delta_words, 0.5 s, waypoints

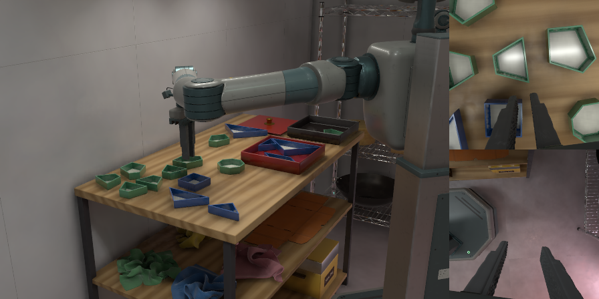R 795 409 1882, 0 100 0, 69 0 72, 52. L -127 551 1557, 1 100 0, 50 -1 87, 20. Base. Camera 637, 0 33 95, 100 1 0

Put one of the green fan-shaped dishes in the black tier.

R right 0 L left 115 down 4 near 70 tipleft 1 B500500500
